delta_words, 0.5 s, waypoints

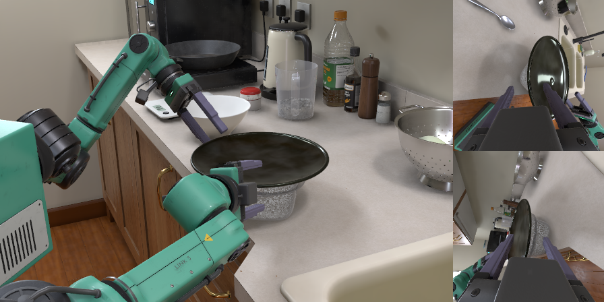R 38 434 899, 41 31 86, 3 94 -35, 64. L -38 433 1145, 59 67 -45, 40 -72 -57, 63. Camera 1459, -1 38 93, 100 3 0

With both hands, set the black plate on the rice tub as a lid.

R left 19 up 39 near 64 tipaway 0 open 16 L left 48 up 40 away 44 tipaway 0 open 17
